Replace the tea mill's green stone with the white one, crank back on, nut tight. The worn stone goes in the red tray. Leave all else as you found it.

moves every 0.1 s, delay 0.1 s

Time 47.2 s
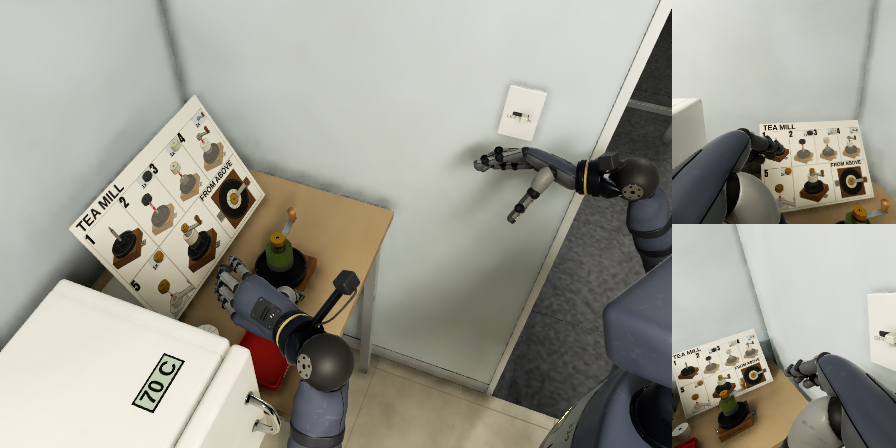C550 R572698438420557479461478589096t515488623i521606624m504606625r487607622l472604602e661742400 L473697389494566575589538474096t515512623i521394624m504394625r487393622l472396602e491735291

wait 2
Ri501500500r500489501l500498501
Ri502500500m501500500r500458494l502476507
Ri502500500m502500500r502437467l506446496
Rm502500500r503449447l507439468
Rr502476457l505461455
Rl501489465
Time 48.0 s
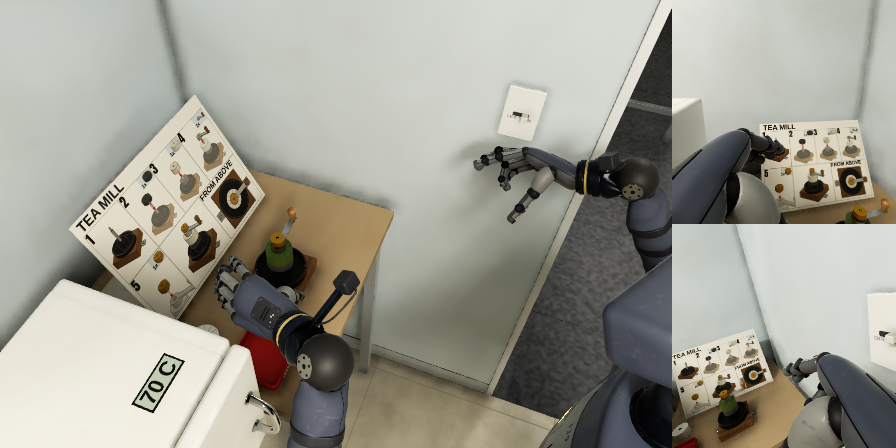C550 R572698438420557479461478589096t515488623i523605624m506606625r489543591l477550598e661742400 L473698389494566575589538474096t515512623i521394624m504394625r487393622l472396602e491735291

Rr500500496l500501484
Rt500501500i501498501m500499500r500501495
Rt500509501i500488501m500491500l501500497 L513497498498500502500
Rt500511501i500486501m500488500 L533493495494500506500
R501500500499501500500t500515501i500488500m500488500 L547492493493500507500
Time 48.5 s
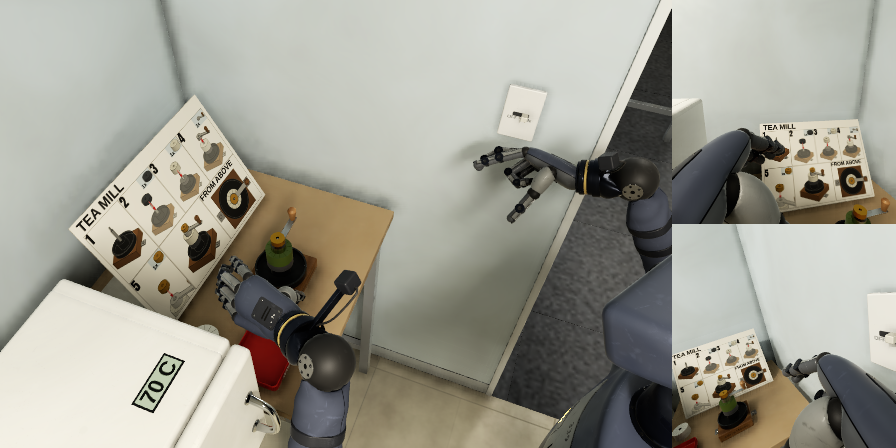C550 R572698438420557479461478589096t515490624i524601626m506604625r490540567l479539561e661742400 L475697388493567574588538473096t515512623i521394624m504394625r487393622l472396602e491735292

R501500500t500512500i500490499m500488500 L552494493494500506500
R500500500500500500500t500506500i500496500m500489500 L552496493495500505500e502491524
Rt500506500i500495500m500495500 L551497492495500504500e495482524
Ri500499500m501500500 L538498493496500503500e495484519
Rt500513500i500493500m500497500r500501498l500500498 L518500497e498492510
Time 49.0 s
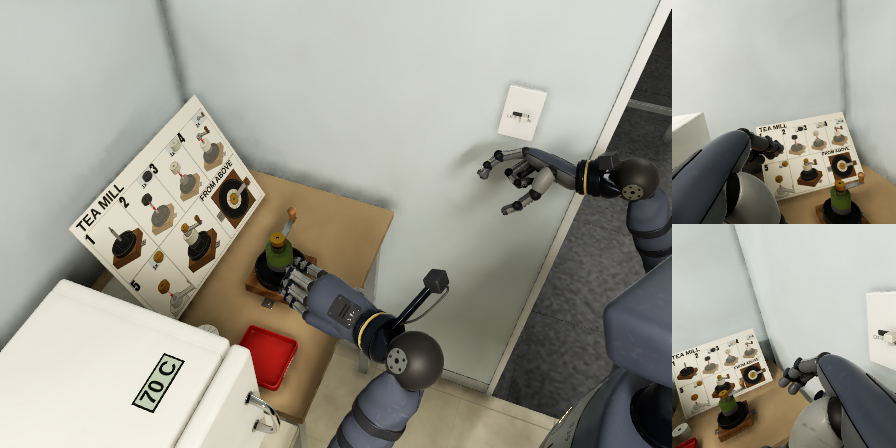C550 R572698438420556479462479590065t515506624i523586625m506586625r490540567l479539560e661742400 L501695384486573567584545469096t515512623i521394624m504394625r487393622l472396602e492730303

Rt500501500i500499500m500499500r500500499l500500499
Rt501512499i500494500m500492499r500500498l500500499 L499500500
Rt500495500i500502500m500500499r500500501l500500501
Rm500501500
hold
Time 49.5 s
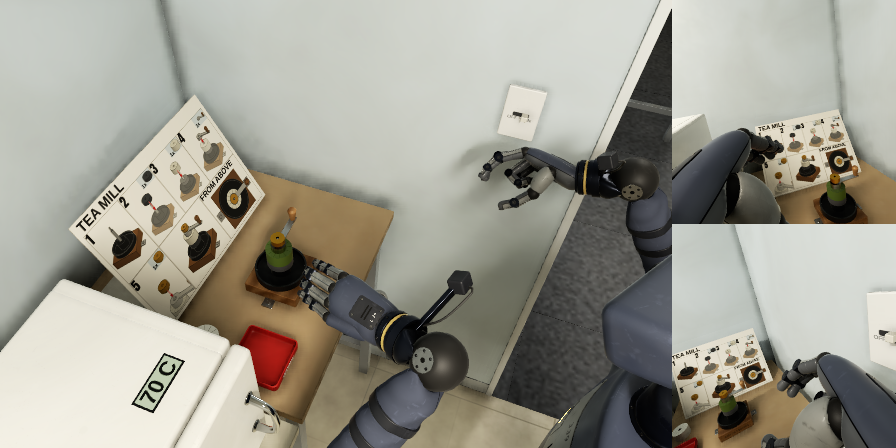C550 R572698438420557479462479590049t516517624i523581625m506581625r490540565l479539559e661742400 L505695383485574565583545468096t515512623i521394624m504394625r487393622l472396602e491728306

hold
R497500501
R493501502501500499500
R489503503501499499500e494499508
R485504505501499498500e490500510
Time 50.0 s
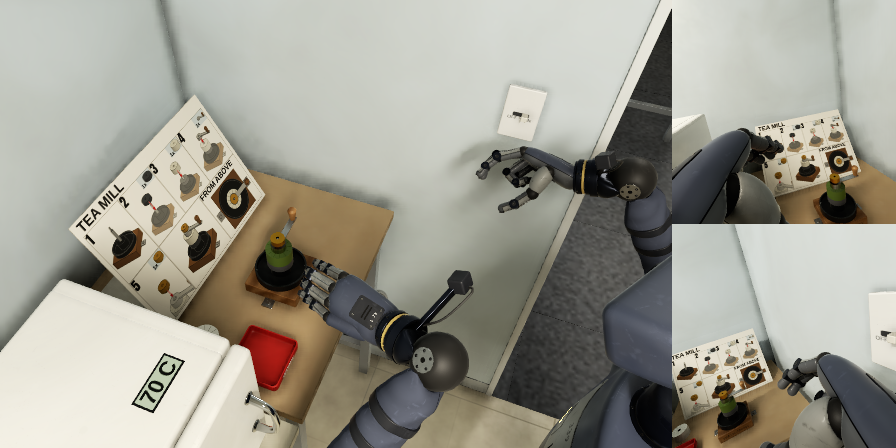C550 R571698439420557480461478590059t515510625i523584625m506584625r490540566l478539560e661741401 L505695383485574565583545468096t515512623i521394624m504394625r487393622l472396602e491728306

R481505506502499497500e488499513
R477507507503499497500e488497514
R474508507504498496500e486497516
R471508506506498495500e485495519
R468510506507499494500e484494520
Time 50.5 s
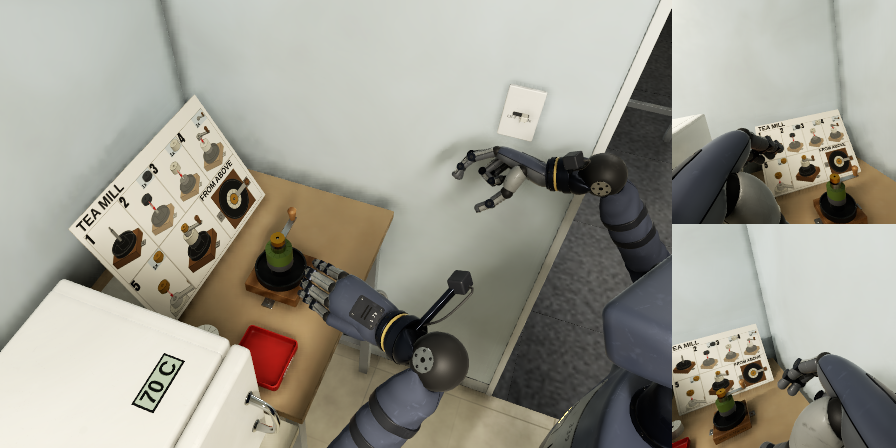C550 R560702442424562480458477587060t515510625i523584625m506584625r490540566l478539560e655740408 L505694383485574565583545468096t515512623i521394624m504394625r487393622l472396602e491728306

R467511506508499494500e483492520
R467511506509499493500
R467513506510499492500
R468514506512499491500e483487520
R470514506513500491500e485486519
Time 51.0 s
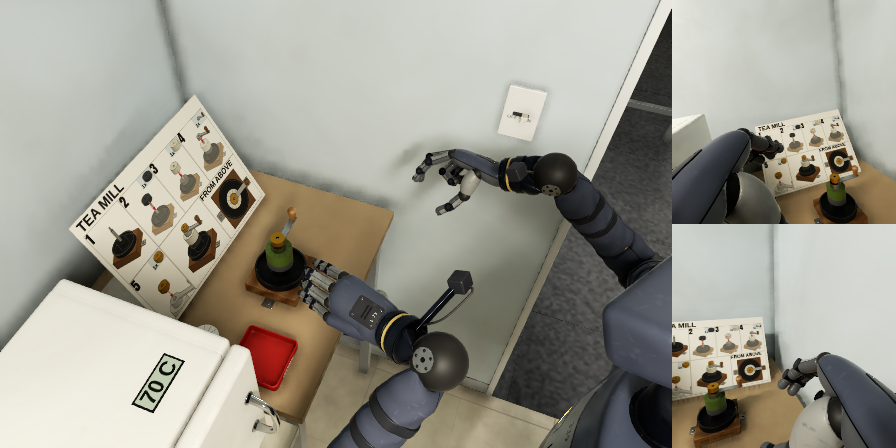C550 R545708445432572487452471583060t515510625i523584625m506584625r490540566l478539560e646735419 L505695383485574565583545468096t515512623i521394624m504394625r487393622l472396602e491728306

R473514506514500491500e487485518
R476514506515500491500e488484517
R479514507515500491500e489484515
R483513508515500491500e491485514
R486512509514500492500e493486512
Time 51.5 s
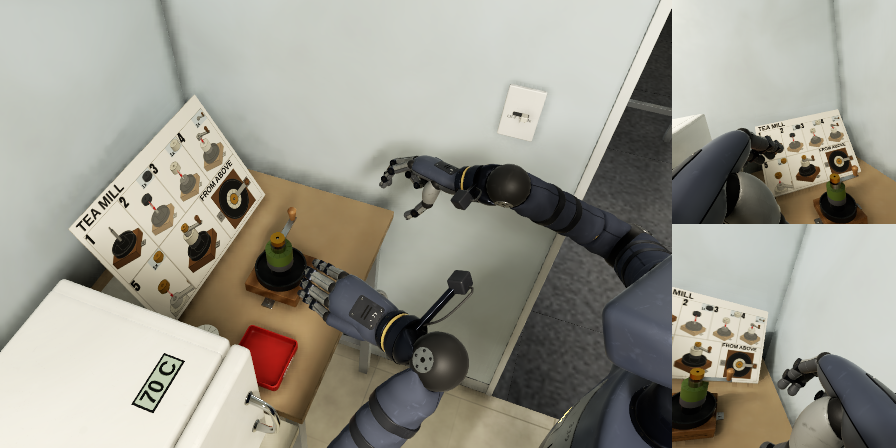C550 R529717450448585509445459573060t515510625i523584625m506584625r490540566l478539560e638727429 L505694383485574565583545468096t515512623i521394624m504394625r487393622l472396602e491728306

R489511509513500493500e494486510
R492509508512500494500e496486509
R494508507511500494500e496490507
R496506506509500495500e497491506
R497505505507500496500e498493504
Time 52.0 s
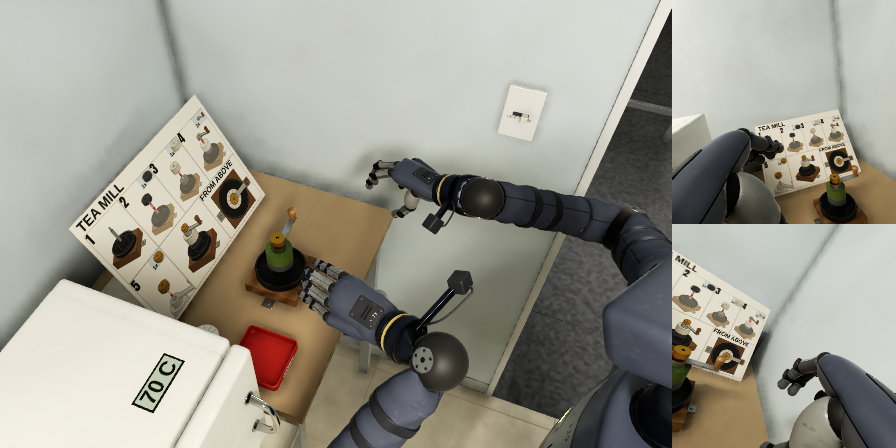C550 R524722455459587529439451562060t515510625i523584625m506584625r490540566l478539560e635720434 L505695383485574565583545468096t515512623i521394624m504394625r487393622l472396602e491728306

R499503504505500498500e500494503
R499502502503500499500
R500501501
hold
hold
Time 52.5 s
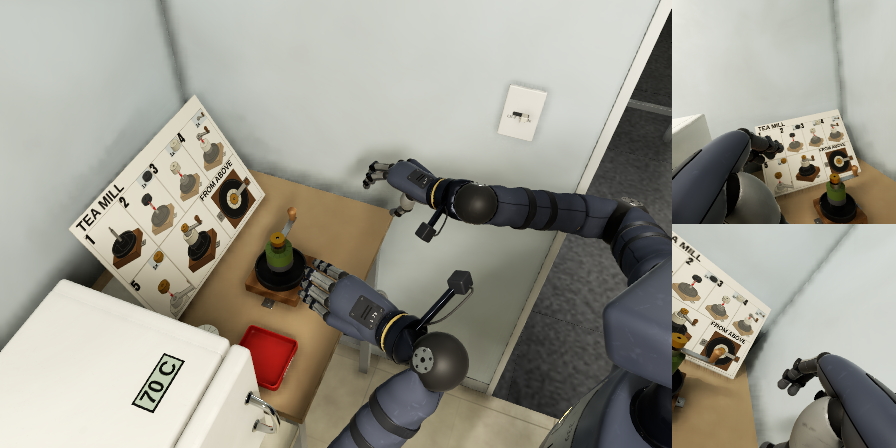C550 R524724458463586536437448558060t515510625i523584625m506584625r490540566l478539560e635718436 L505695383485574565583545468096t515512623i521394624m504394625r487393622l472396602e491728306

hold
B500500506
B500500519
R499499499 B500500532
R498499498 B500500534
B500500522
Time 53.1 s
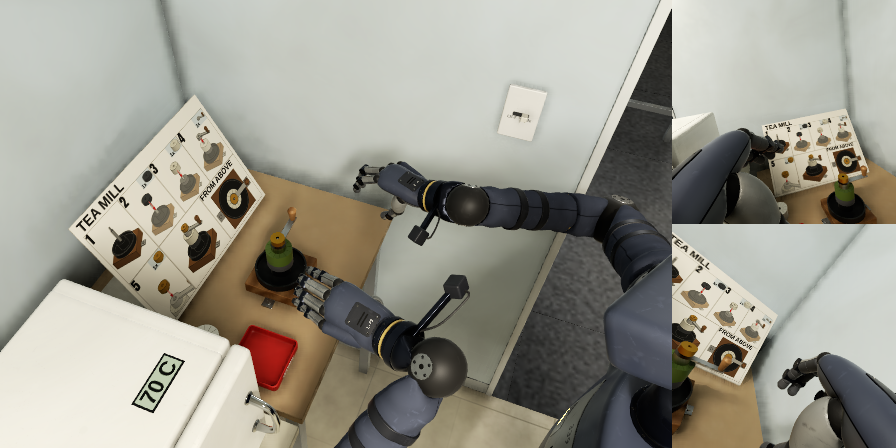C550 R517724454461586534434448555060t515510625i523584625m506584625r490540566l478539560e629718437 L502694379482574565585545472096t515512623i521394624m504394625r487393622l472396602e491728301

R501500500
hold
R502500502
hold
hold
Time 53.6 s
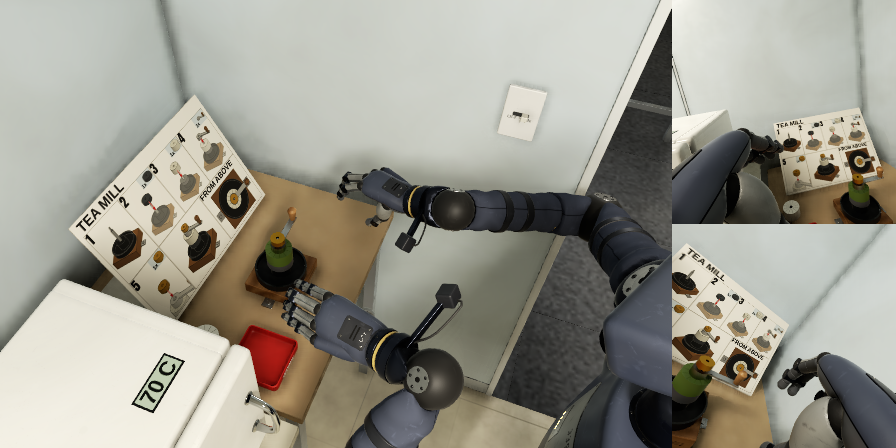C550 R511724451460586533432448552060t515510625i523584625m506584625r490540566l478539560e623718438 L499694375479574564586545476096t515512623i521394624m504394625r487393622l472396602e492728297

hold
hold
R481504499495499494500
R460509497491497488500
R448511495490496485500
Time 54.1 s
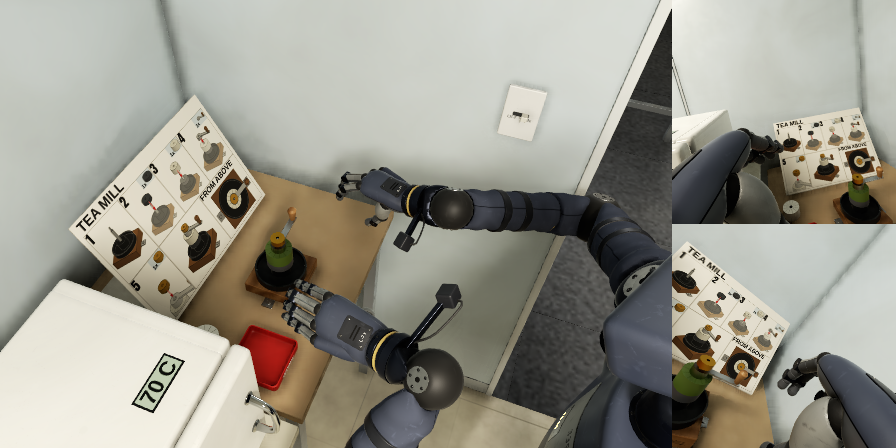C550 R509725450462588530430452553060t515510625i523584625m506584625r490540566l478539560e620719438 L499694375479574564586545476096t515512623i521394624m504394625r487393622l472396602e492728297

R449511495490496485500
R451509495489496485500
R453509496489496485500
R452510496489496486500
R454511496491497487500
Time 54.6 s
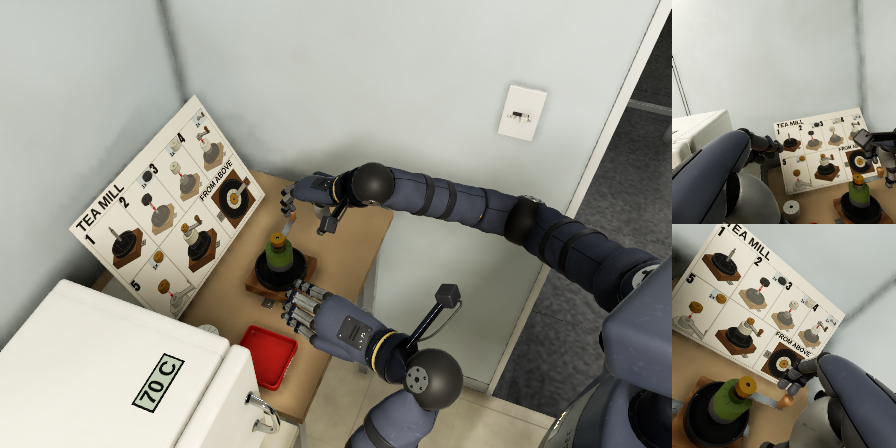C550 R485730448485598511418481554060t515510625i523584625m506584625r490540566l478539560e585715434 L499695375479574564586545476096t515512623i521394624m504394625r487393622l472396602e492728297

R471507496494498492500
R490502498
hold
hold
hold
